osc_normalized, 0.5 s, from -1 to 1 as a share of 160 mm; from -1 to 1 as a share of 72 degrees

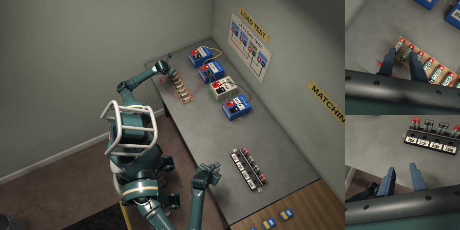R 417 -135 221, 47 47 -75, 71 -71 0, 30. L 300 619 146, 29 50 -82, 65 -73 -21, 30. Base. Camera 251 -504 1471, 0 50 -87, 98 -15 -9

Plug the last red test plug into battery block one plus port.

[0.000, 0.000, 0.000, 0.000, 0.000, 0.000, 0.46, -0.370, 0.193, 0.021, -0.040, -0.116, 0.366, 0.46, 0.000, 0.000, 0.000]
